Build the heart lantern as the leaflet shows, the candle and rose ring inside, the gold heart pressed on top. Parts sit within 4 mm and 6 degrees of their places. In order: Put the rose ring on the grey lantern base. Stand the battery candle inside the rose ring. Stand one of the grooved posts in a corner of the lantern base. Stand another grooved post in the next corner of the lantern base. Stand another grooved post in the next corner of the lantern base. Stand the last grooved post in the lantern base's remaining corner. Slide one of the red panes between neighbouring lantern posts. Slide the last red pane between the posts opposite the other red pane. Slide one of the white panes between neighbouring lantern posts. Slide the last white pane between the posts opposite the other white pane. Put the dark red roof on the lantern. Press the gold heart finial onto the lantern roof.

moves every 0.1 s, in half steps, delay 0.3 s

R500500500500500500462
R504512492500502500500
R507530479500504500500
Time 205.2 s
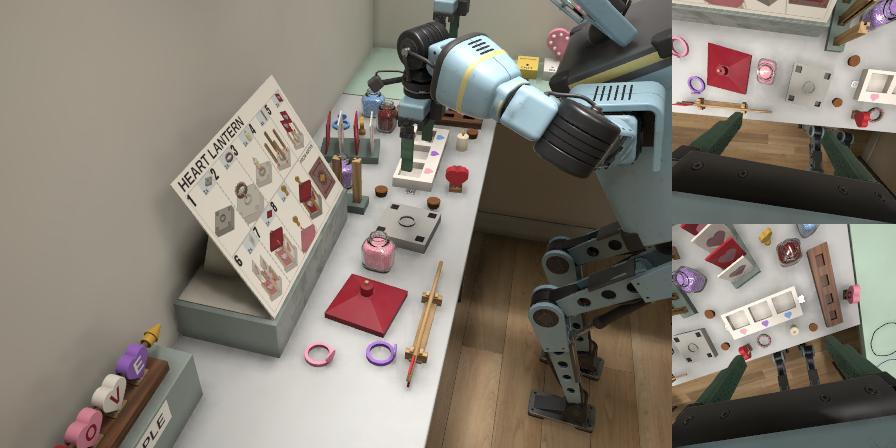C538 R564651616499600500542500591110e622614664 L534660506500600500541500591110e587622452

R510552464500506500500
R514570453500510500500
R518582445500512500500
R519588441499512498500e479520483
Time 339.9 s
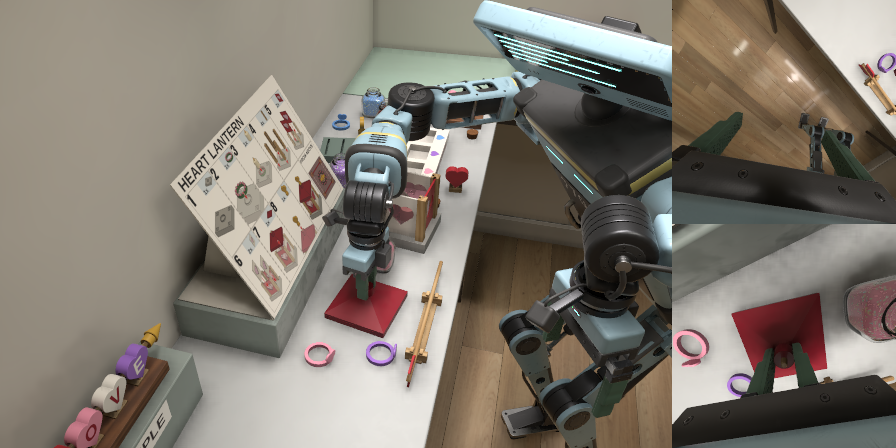C538 R509713465500600499544501590025e534654539 L570660372500600500477500597110e645621362

R501414502
R502408506
R504410512
R511420527
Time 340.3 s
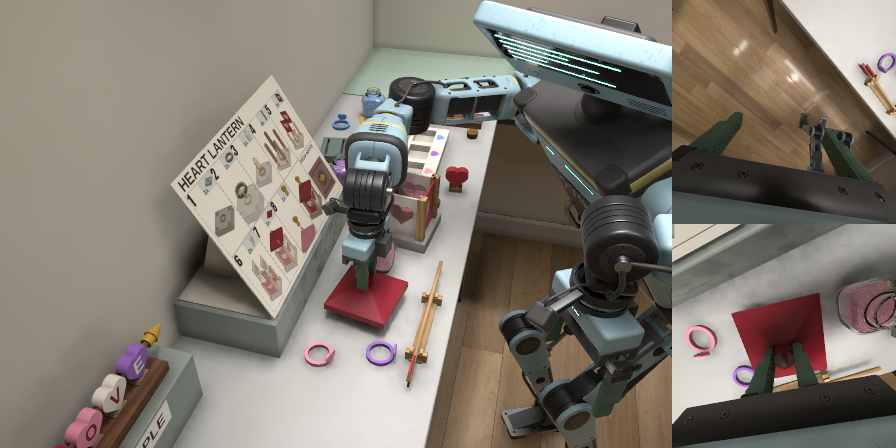C538 R509702466500600499544501590025e534647539 L570660372500600500477500597110e645621362

R516432543500498500500
R524444563
R530450573502498499500e500468577
R531460575500498497500e503472577
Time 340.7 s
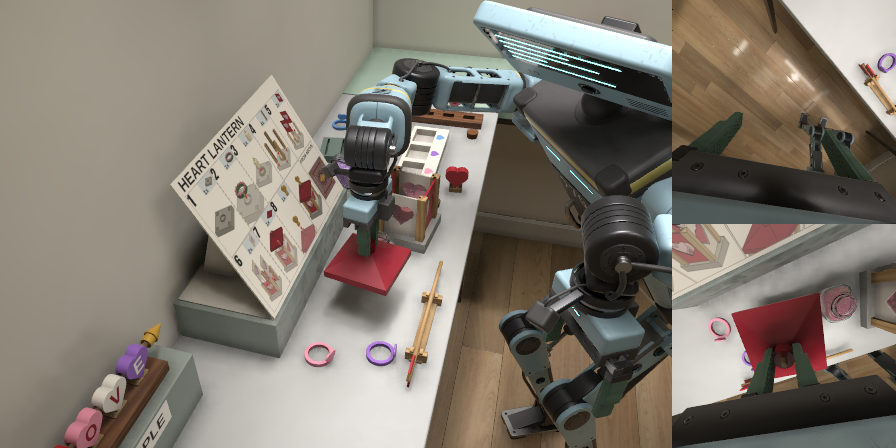C538 R510685469499600499544501590025e535640542 L570660372500600500477500597110e645621362

R529470569
R523480558500498500500
R518486545
R512492528
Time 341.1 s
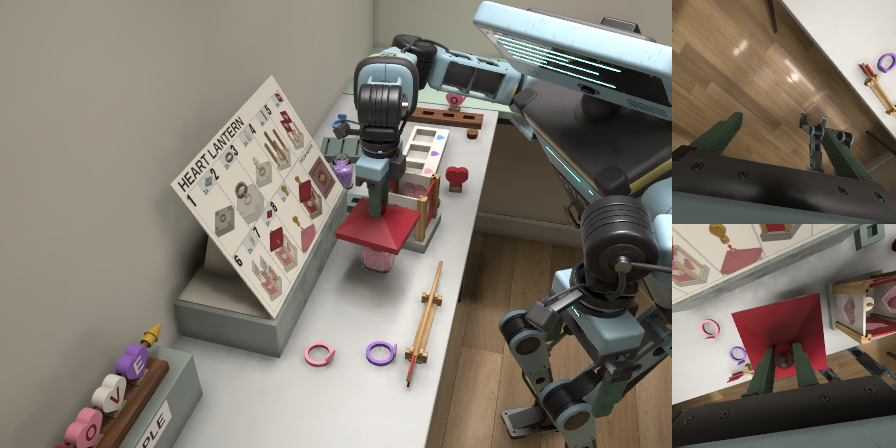C538 R516674484500600499543501590025e535634558 L570660372500600500477500597110e645621362

R507496515
hold
R501500502
hold
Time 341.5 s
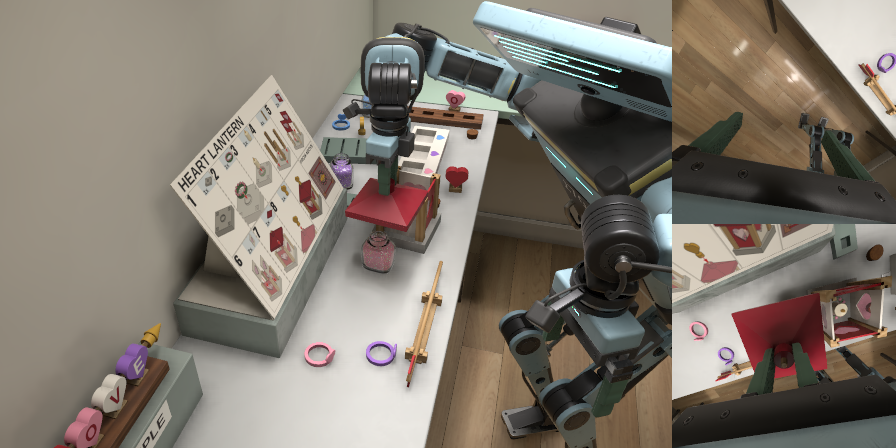C538 R520671494499600499542501591025e536633568 L570660372500600500477500597110e645621362

hold
hold
R508498519
R517498540500498500500
R526498561
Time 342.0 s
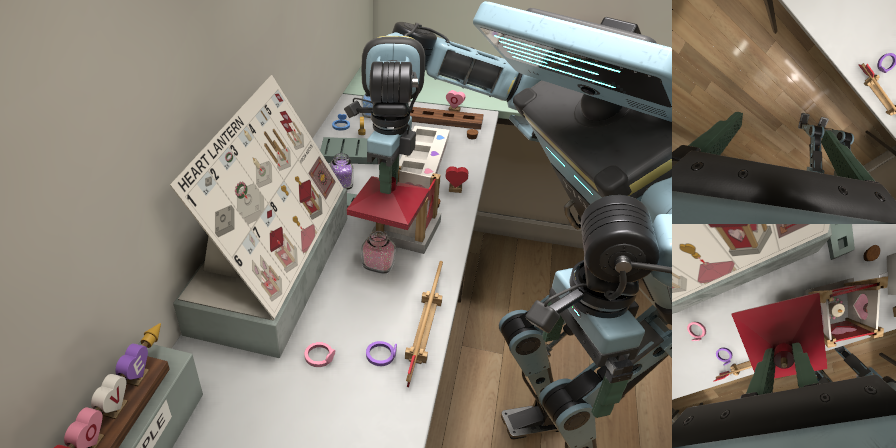C538 R521671495500600499542501591025e536633569 L570660372500600500477500597110e645621362

R532498572
R534498575
R534500575502498499500
R533500573e529502572
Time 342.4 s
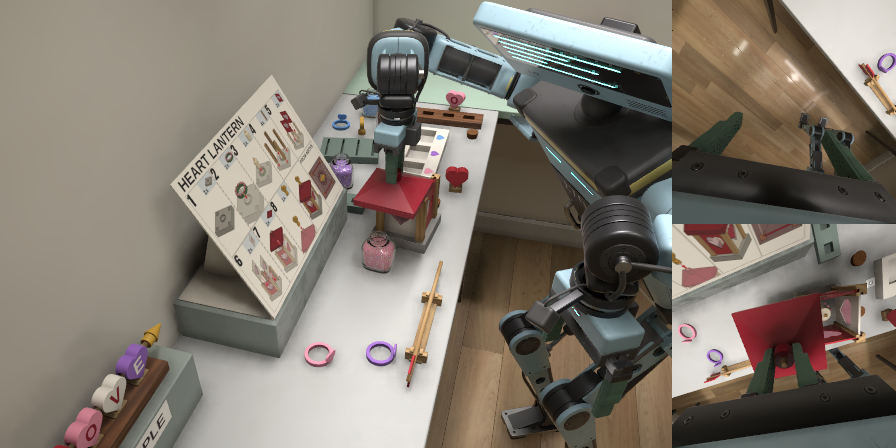C538 R525671505499600499541501591025e537633577 L570660372500600500477500597110e645621362

R529500569
R521506545
R510512523
R503518508
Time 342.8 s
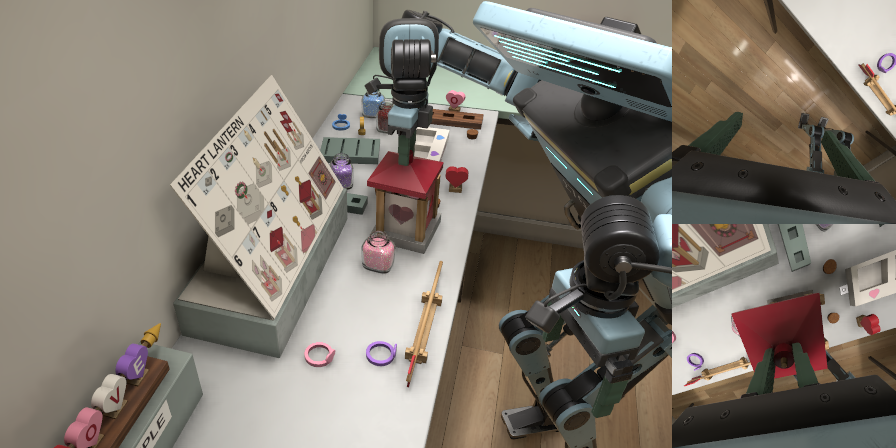C538 R532671521499600500540501592025e542635594 L570660372500600500477500597110e645621362

R502522503
R501522502
R498520501
R500516500
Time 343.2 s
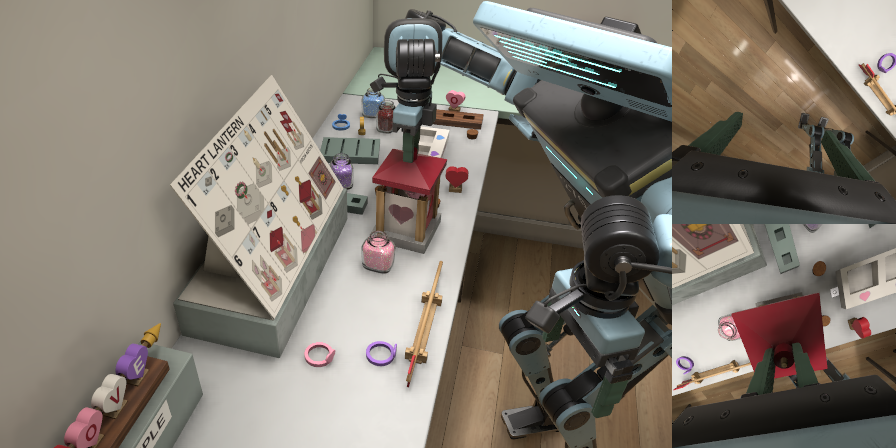C538 R535675526500600500540500592025e545637601 L570660372500600500477500597110e645621362

R500512500
R500510500
R500510500
R500512500
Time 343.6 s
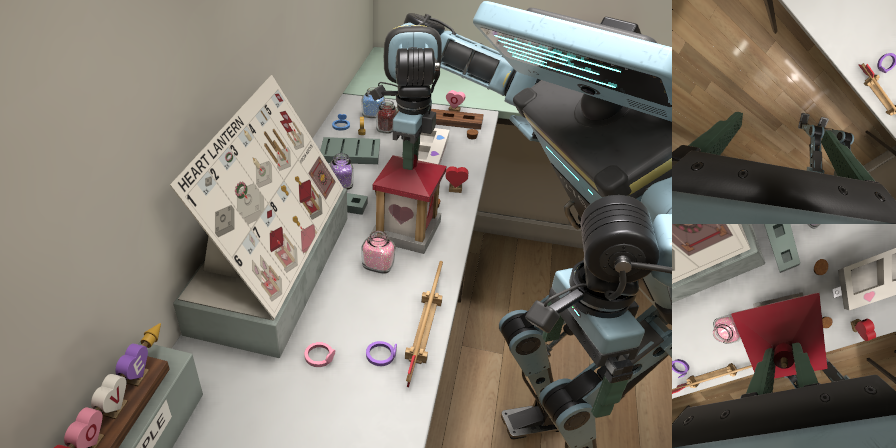C538 R535679526500600500540500592025e545639601 L570660372500600500477500597110e645621362

R500512500
R500508500
R500506500
hold
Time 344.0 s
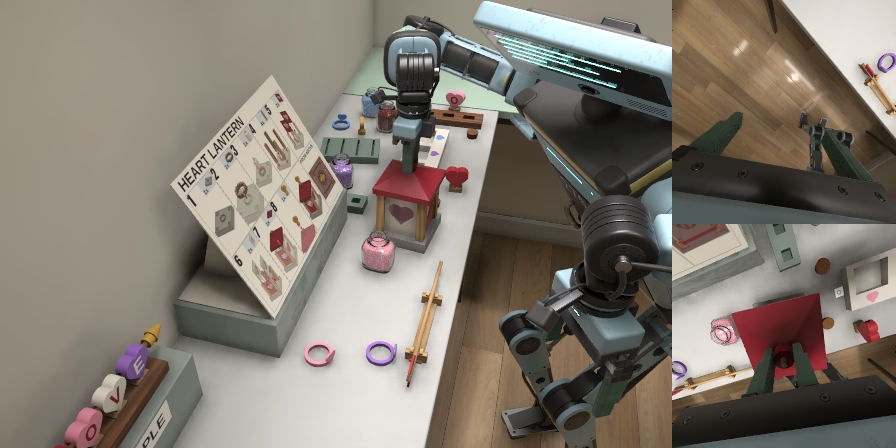C538 R535681526500600500540500592025e545640601 L570660372500600500477500597110e645621362

hold
R500504500499500498511
hold
hold
hold
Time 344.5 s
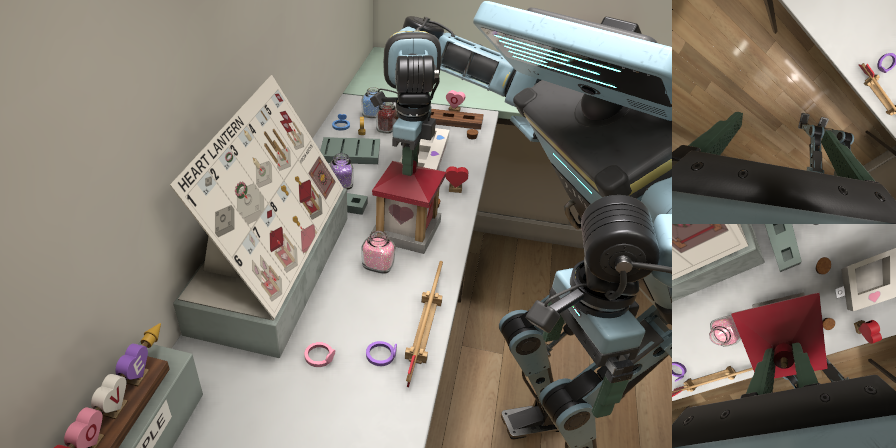C538 R534682526499600499540501592025e545641602 L570660372500600500477500597110e645621362

hold
hold
R500478503
R499456506
R499446511502502499500
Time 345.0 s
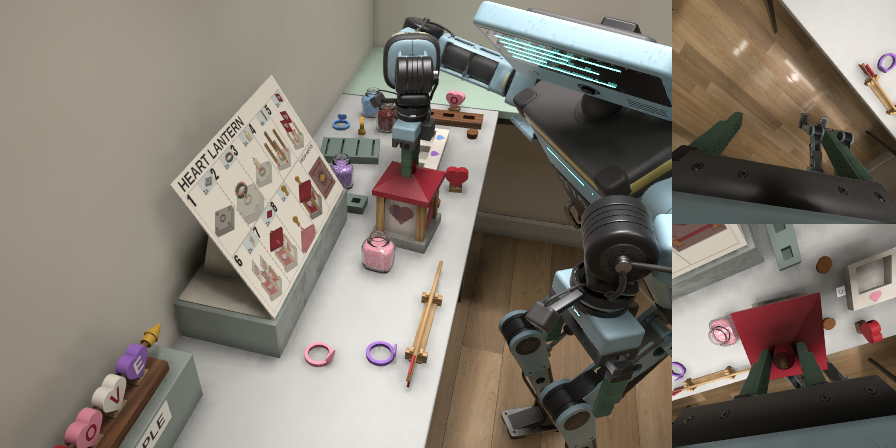C538 R534682526500600499540501592036e545641602 L570660372500600500477500597110e645621362

R496448521502506499500e514474512
R490460539500512500500
R488474558500516500500
R484492579500520500500
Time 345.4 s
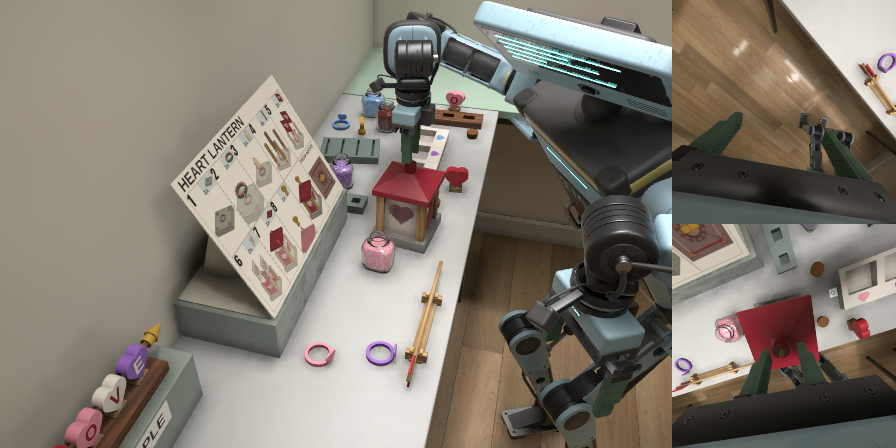C538 R534673528500600499541500591036e545639602 L570660372500600500477500597110e645621362

R481506595500524500500
R479518599502526499500
R480524597503526500500e555524559
R482526596501526502500
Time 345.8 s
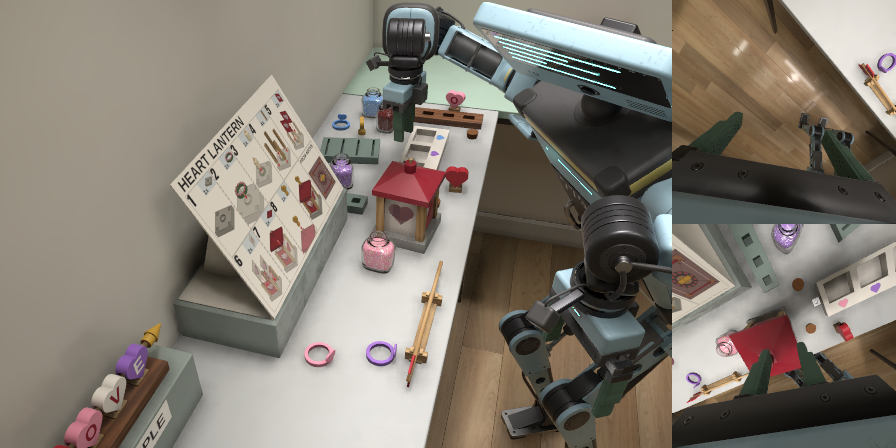C538 R531669542500600499553501585036e552638611 L570660372500600500477500597110e645621362

R480524597500526500500
R480526597502526499500
R479528596503526500500
R479528596501526502500
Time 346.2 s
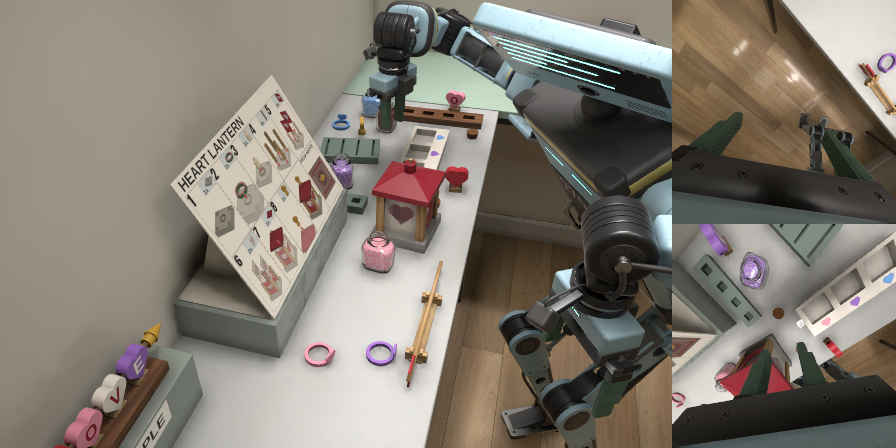C538 R526675567500600499571500570036e567646627 L570660372500600500477500597110e645621362

R480526597500526500500
R480526597500524500500
R480526597503524500500
R480526597503526500500
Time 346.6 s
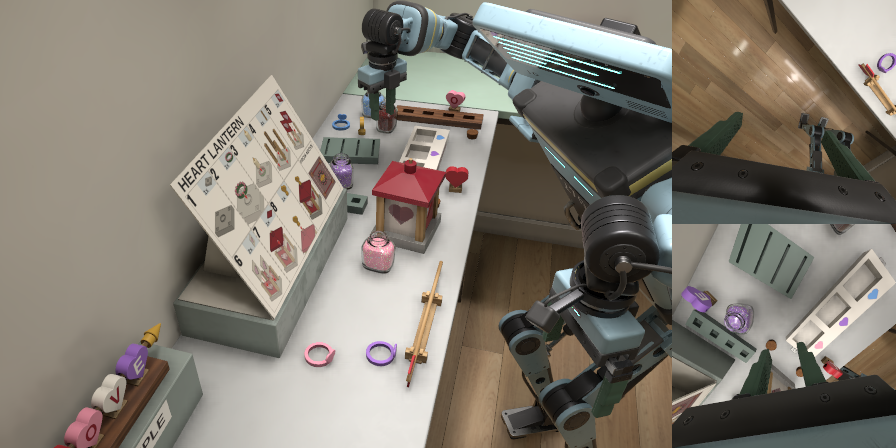C538 R522680585500600499582500557036e575651633 L570660372500600500477500597110e645621362

R481526595500526500500
R481528595500526500500
R479528596503526500500
R479528596503526500500
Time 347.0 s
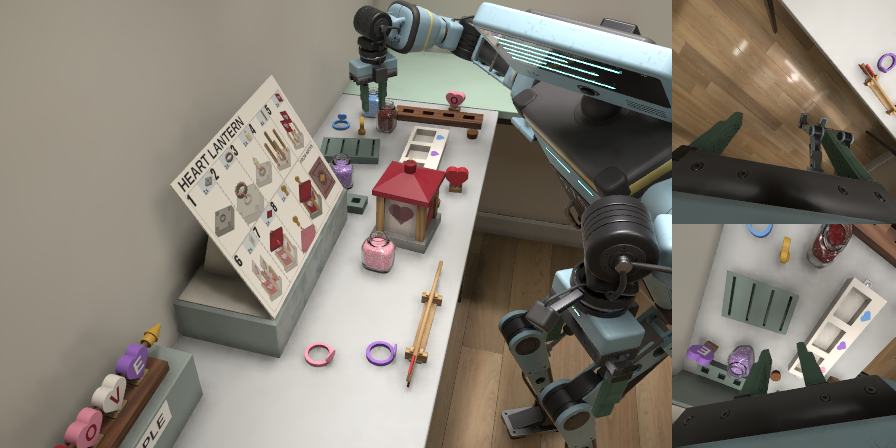C538 R517686607501600499592500540036e583655637 L570660372500600500477500597110e645621362

R481528592501524502500
R486530578501520502500
R487534561501516502500
R490532539501512502500
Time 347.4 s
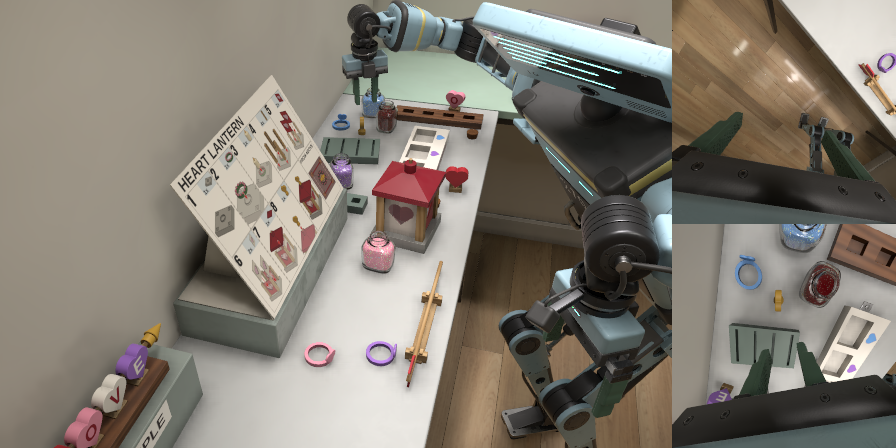C538 R513692628501600499598499521036e586656638 L570660372500600500477500597110e645621362

R494530525
R496522514500504500500
R498514507
R500506503
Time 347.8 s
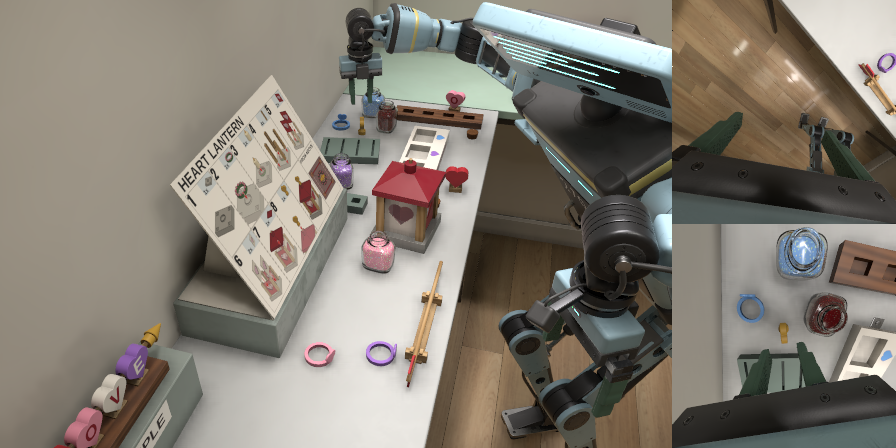C538 R510699640500600499599500510036e587657638 L570660372500600500477500597110e645621362

hold
hold
hold
hold
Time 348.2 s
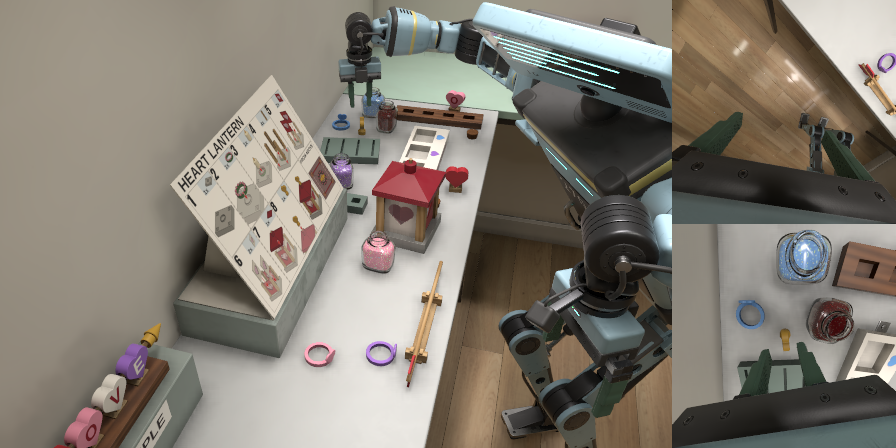C538 R510702641500600499600500509036e586657638 L570660372500600500477500597110e645621362

R502516496500514500500
R503532495503524500500
R505544496503520500500
R503550498500512500500
R502548499
R500540500
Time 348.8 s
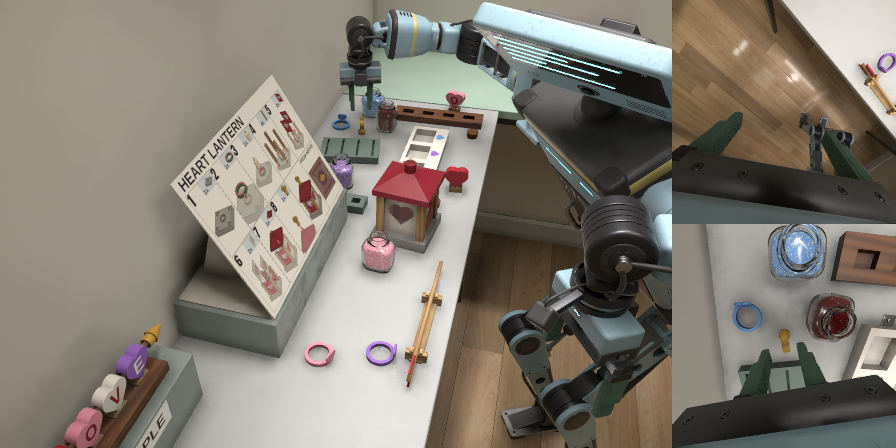C538 R511705641500600500600500500036e587658638 L570660372500600500477500597110e645621362

R500530500
R500520500
R500512500501500502500
R500508500
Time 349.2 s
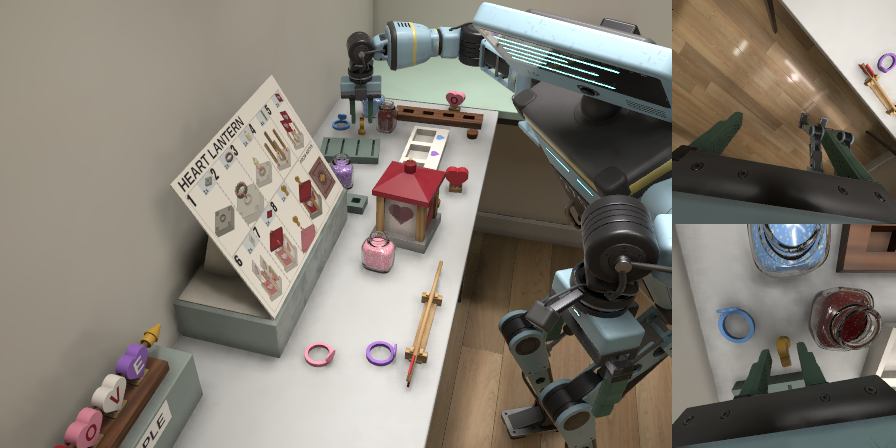C538 R511715640500600500600500495036e588659639 L570660372500600500477500597110e645621362

hold
hold
hold
R500500500500500500464
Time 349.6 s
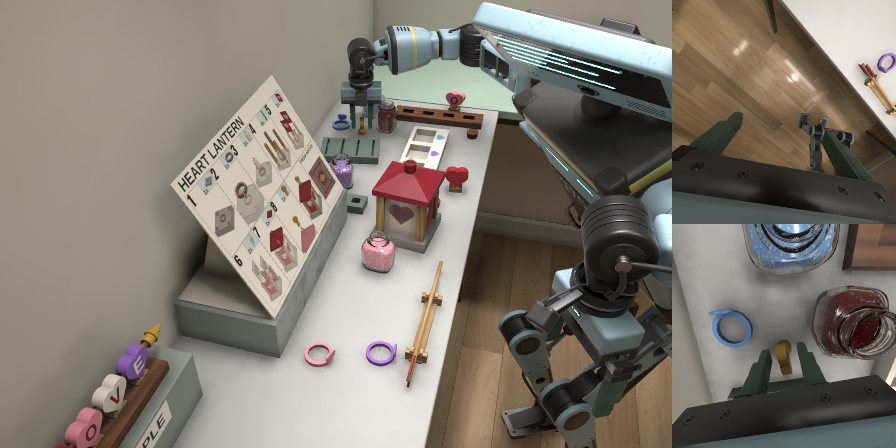C538 R511719640500600500600500495036e588659639 L570660372500600500477500597110e645621362

hold
hold
hold
hold
hold
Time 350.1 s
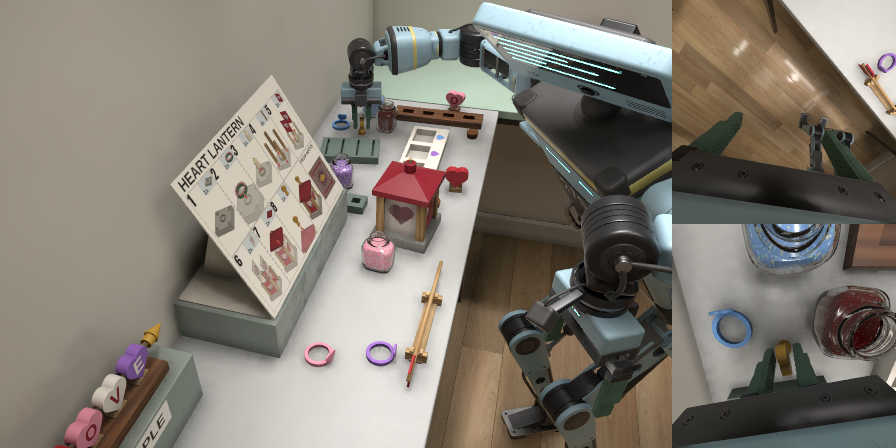C538 R511719640500600500600500495018e588659639 L570660372500600500477500597110e645621362

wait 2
R500476500
R500450500
R499426498
R499410496
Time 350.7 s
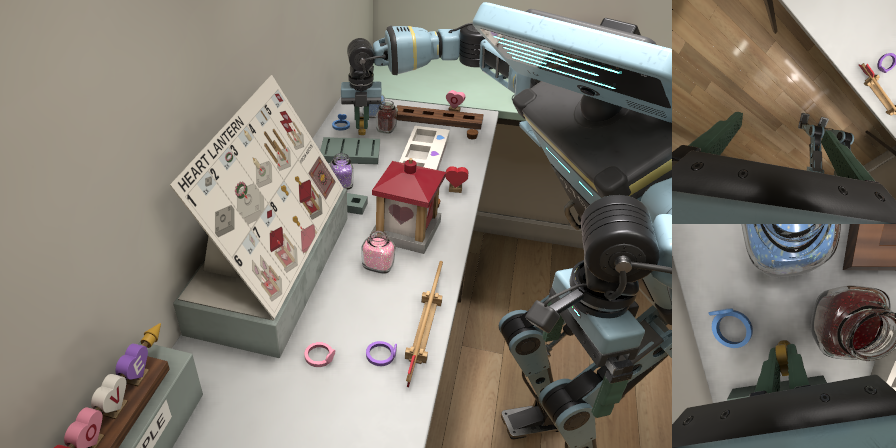C538 R511718640500600501600500495011e588659639 L570660372500600500477500597110e645621362

R501408489
R504416479499502498500
R508432458499504498500
R511448437500506500500
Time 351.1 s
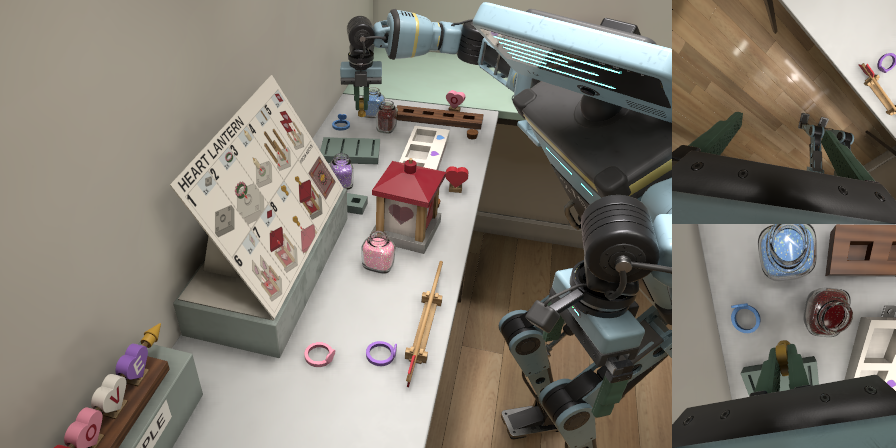C538 R511699639499600501600501495011e587657638 L570660372500600500477500597110e645621362

R515460416500508500500
R518468404499508498500
R519472398499510498500
R520472397500510500500
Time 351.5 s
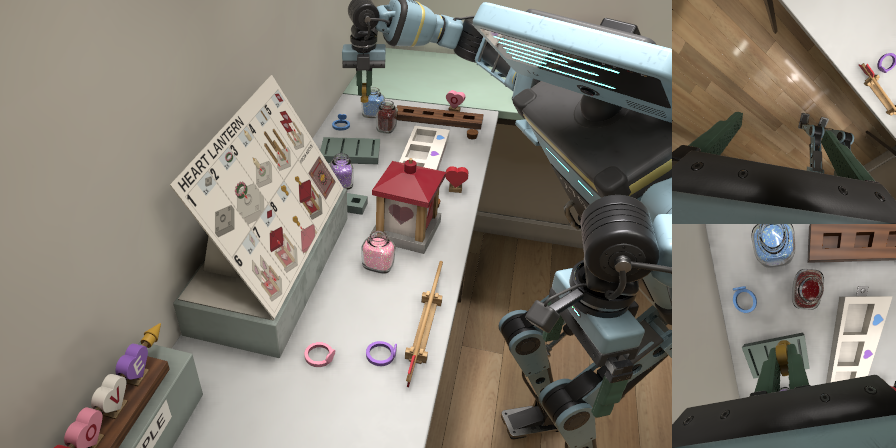C538 R514686626499600501599501490011e586656638 L570660372500600500477500597110e645621362

R520472397500510500500e473488488
R520472394499510498500e466484483 Le503496500
R519472395499510498500e460484478
R519472395500508500500e454482475
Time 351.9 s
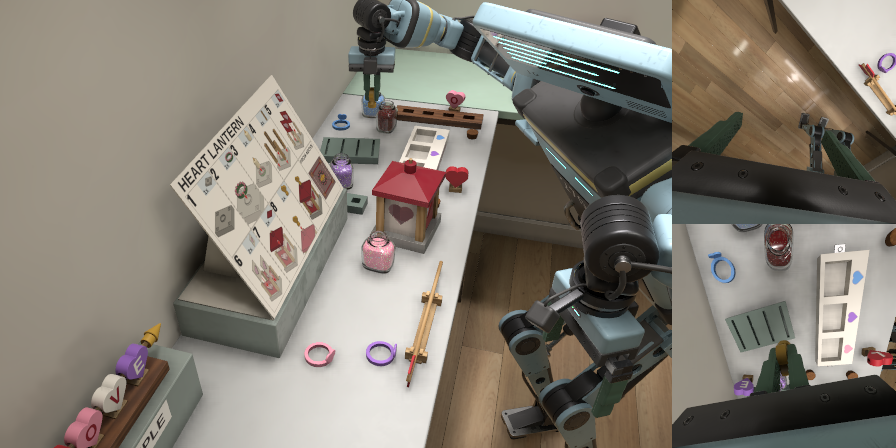C538 R518681607500600501599501484011e584655637 L570660372500600500477500597110e645621362

R520472397500508500500
R520472397499510498500
R519472395499510498500
R519472395498510501500
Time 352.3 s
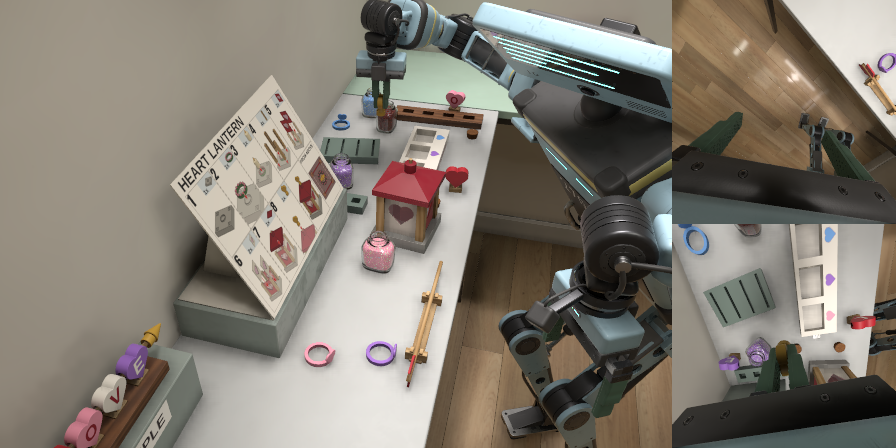C538 R523673581500600501597501476011e572650631 L570660372500600500477500597110e645621362

R520472397498510501500e450458450
R520472397499510498500e454448445
R520476397499510498500
R520482397500510500500
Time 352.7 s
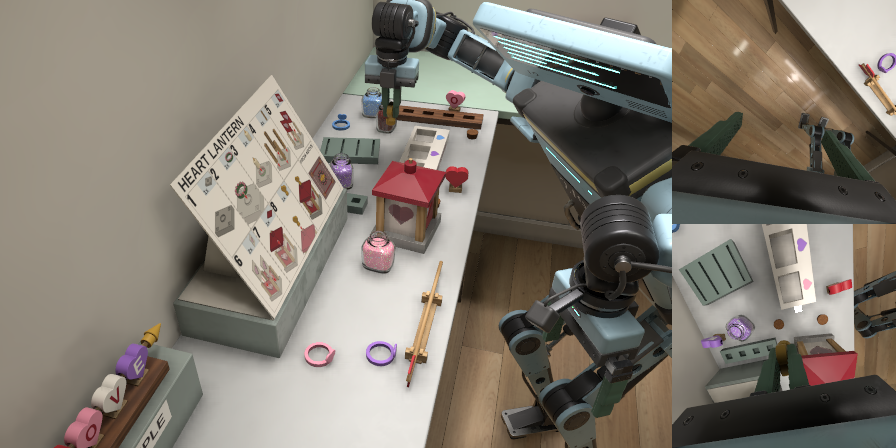C538 R528667558500600501595500469011e560644621 L570660372500600500477500597110e645621362

R518490407498510501500
R516502421498508501500
R512512442
R508516463500502500500e486492473
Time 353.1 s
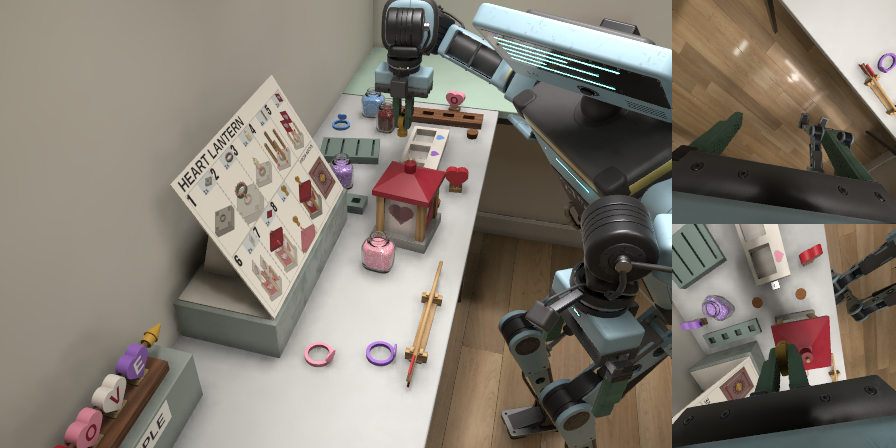C538 R532664538500600501593500463011e551637610 L570660372500600500477500597110e645621362

R504514479e493494485
R503508488500502500500
R501504494
hold
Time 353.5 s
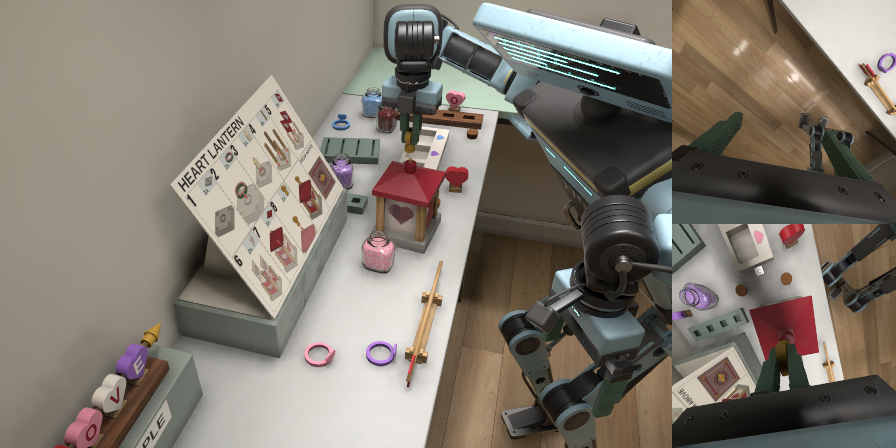C538 R534666527500600501592500460011e546634600 L570660372500600500477500597110e645621362

hold
R500500500
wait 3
R501506502
R502510503
R502510503
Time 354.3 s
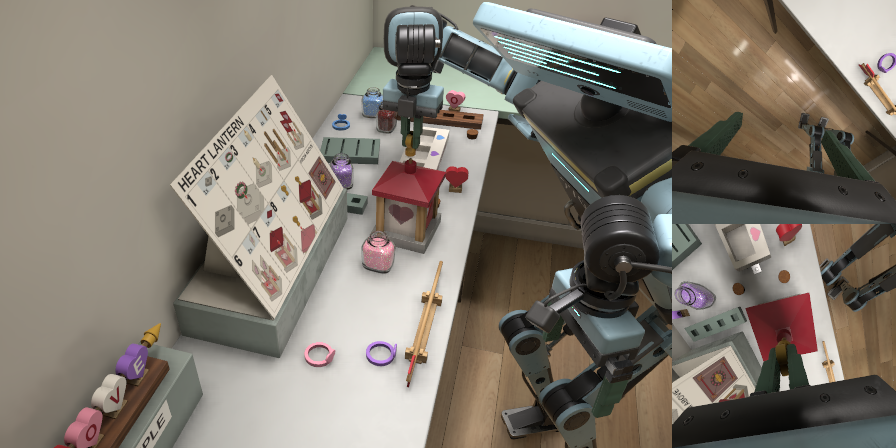C538 R534667526500600501591500459011e545634599 L570660372500600500477500597110e645621362

R501508502
R501508502
R500506500
R500506500
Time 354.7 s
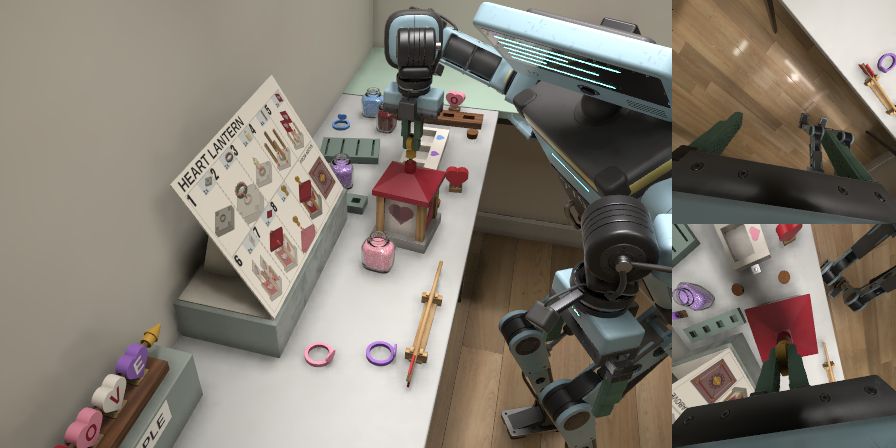C538 R535669526500600501591500459011e545635599 L570660372500600500477500597110e645621362

R500508500
R500508500
R500508500
R500508500
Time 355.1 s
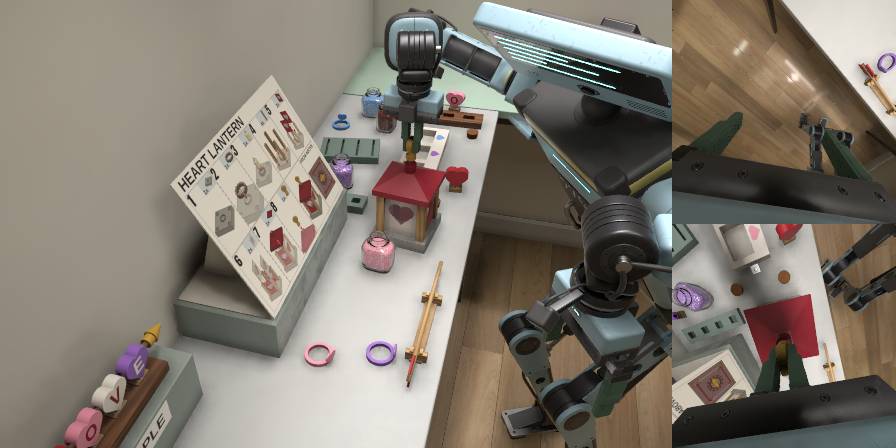C538 R535670526500600501591500459011e545636600 L570660372500600500477500597110e645621362

R500508500
R500506500
hold
hold
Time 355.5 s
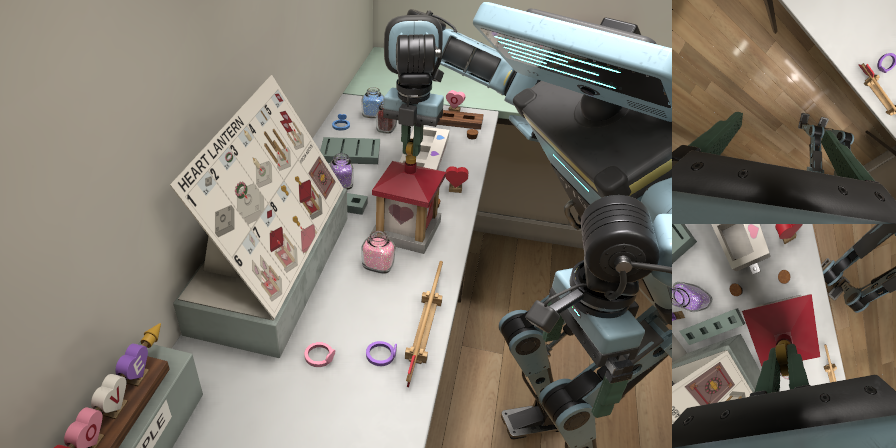C538 R535672526500600501591500459011e545637600 L570660372500600500477500597110e645621362

R500508500
R500514500
R500520500
R500526500
R498532501
R500534503
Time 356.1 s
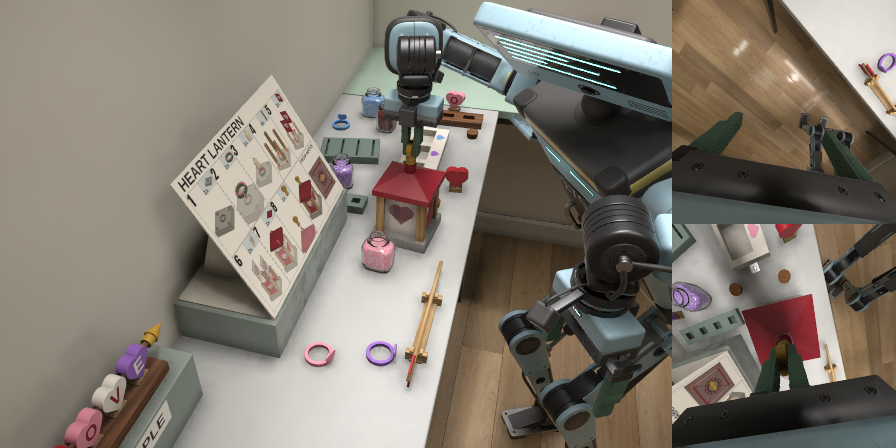C538 R535672526499600500591501459011e545637600 L570660372500600500477500597110e645621362

R501534502
R500536503
hold
R500536503
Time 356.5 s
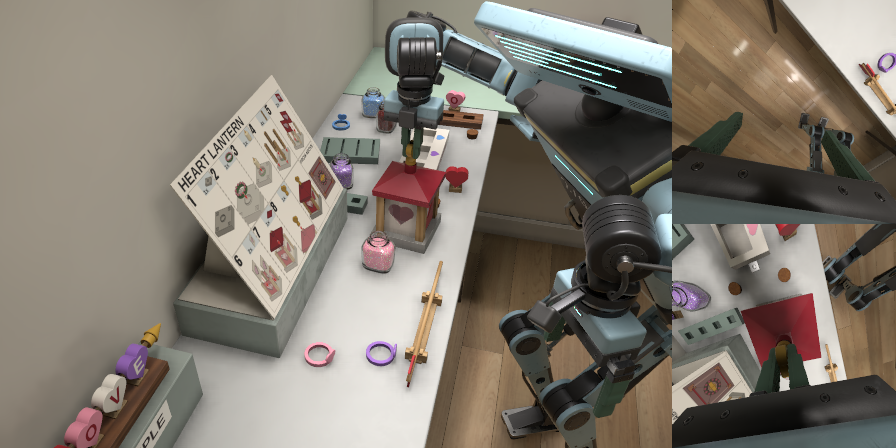C538 R535673526499600500591501459012e545638601 L571660372499600500477500597110e645621362

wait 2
R500526503
R500516503
R498508501
R501502502
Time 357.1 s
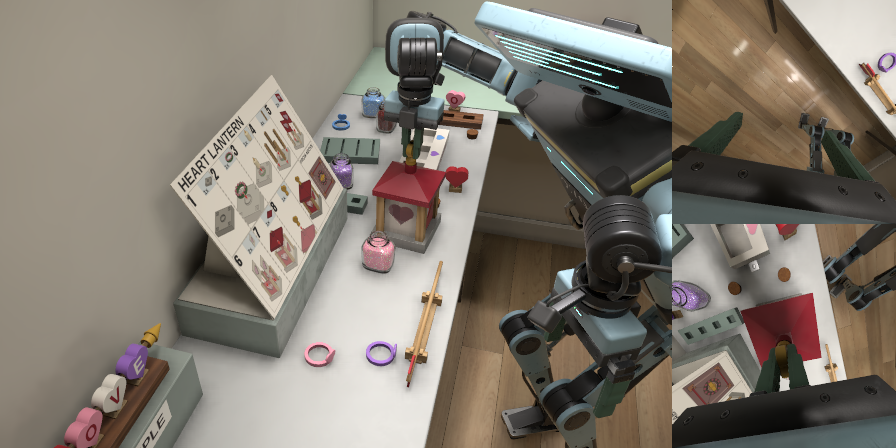C538 R535673526499600500591501459012e545638601 L571660372500600500477500597110e645621362

R501498502
R501496502
R500494500
hold
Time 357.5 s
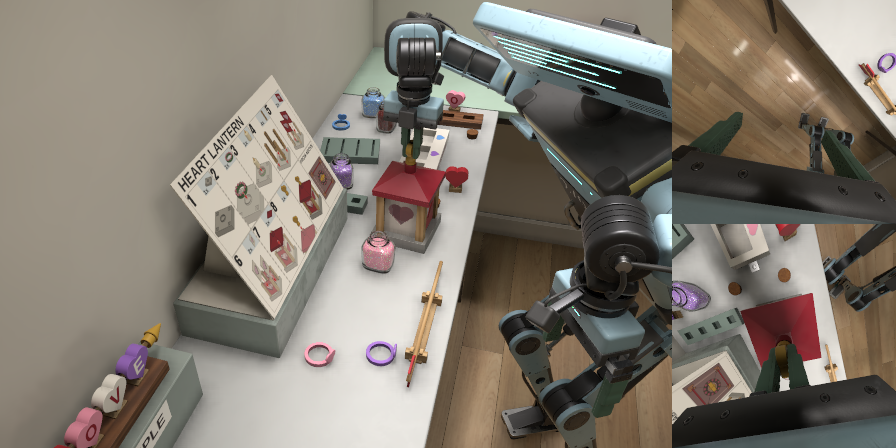C538 R535673526500600500591500459012e545638601 L570660372500600500477500597110e645621362

R500496500
R500496500
hold
hold
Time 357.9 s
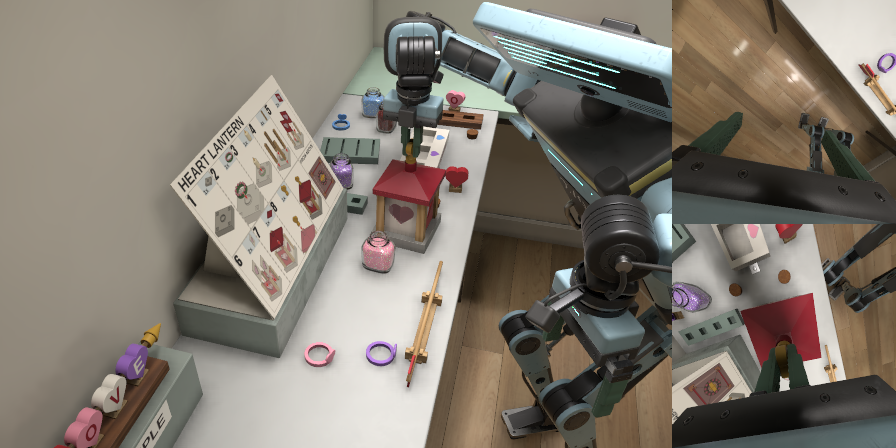C538 R535672527500600501591500459012e545638600 L570660372500600500477500597110e645621362

hold
R500504500
R500506500
R500506500
R500506500
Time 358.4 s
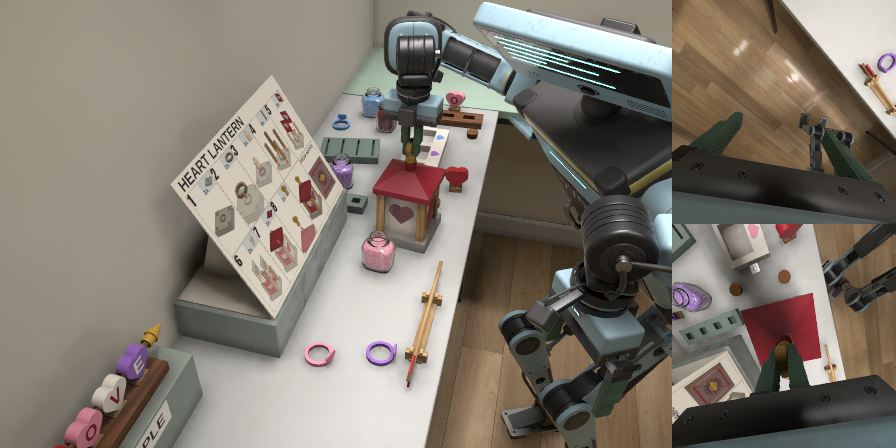C538 R535672526500600500591500459012e545637600 L570660372500600500477500597110e645621362

hold
hold
R500502500502500499524
hold
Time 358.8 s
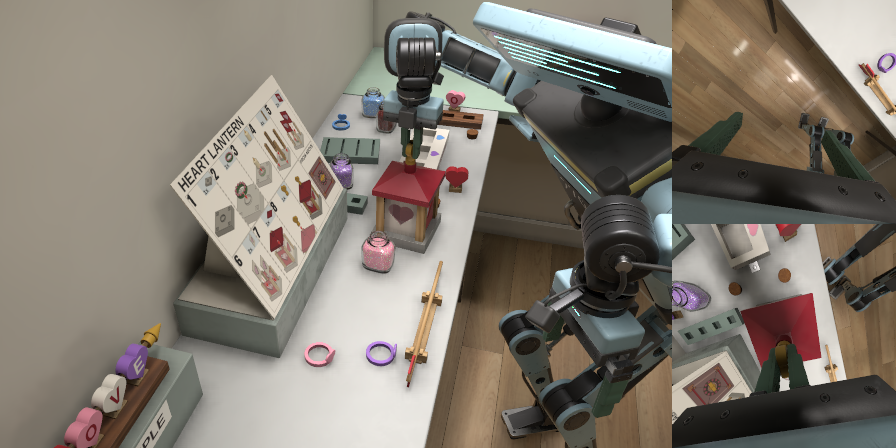C538 R535673526499600500591501459012e545638600 L570660372500600500477500597110e645621362

hold
hold
hold
hold
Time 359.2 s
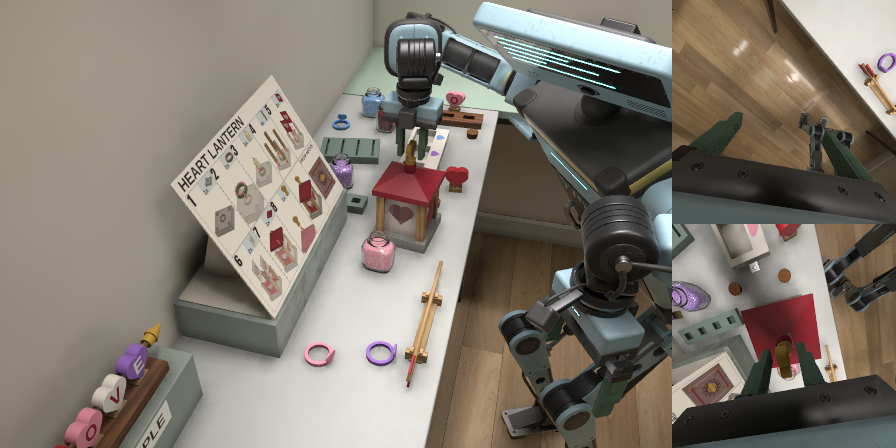C538 R535673526500600500591501459036e545638600 L570660372500600500477500597110e645621362

R500498500 L500496500
R501486502e497502500 L500486500e502484503
R501472502e493500495 L501472502e505466506
R500462500e494494492 L501460502e506452508
R500452500e494486489 L500450500e505446509
R500448500e495480491 L500448500500500500500e505446509
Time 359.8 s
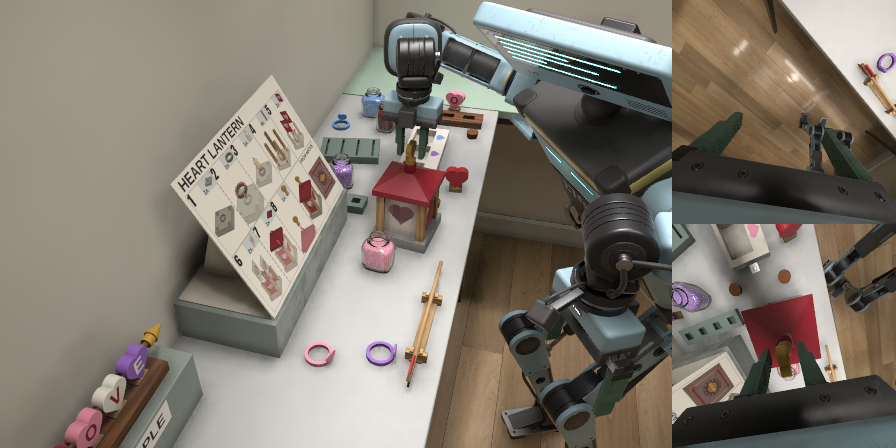C538 R535672526500600500591500459036e544638600 L570659372500600500477500597110e645620362

R500454500e499476493 L500454500e505450506
R500456500498500501500e501472494 L502456499e505450506
R500456500e502470496 L500458500498500501500e505450506
R500458500e502468496 L500458500e505450506
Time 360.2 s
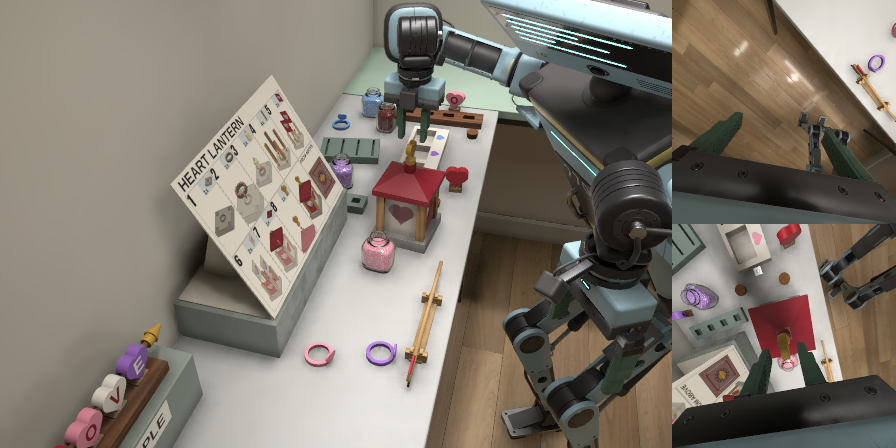C538 R535660527500600500591500459036e543634598 L571647372499600500477500597110e646606365

R500458500e502466493 L500456500e505450506
R502460499e503468495 L500460500e502450506
R500462500e503468495 L500462500e504450505
R500460500e506466495 L500458500e503446508
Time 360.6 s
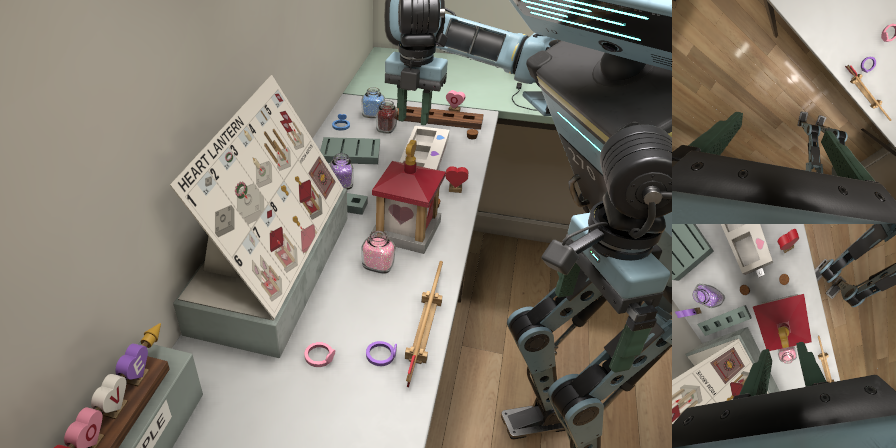C538 R535650527499600500591501459036e544627597 L571637372498600499477500597110e647594366

R500460500e505468493 L500460500e503446508
R500472500502500499500e508474494 L500472500502500499500e501450504
R498486501e508484497 L497486500e498462504
R497500500e503500498 L494500499502500499500
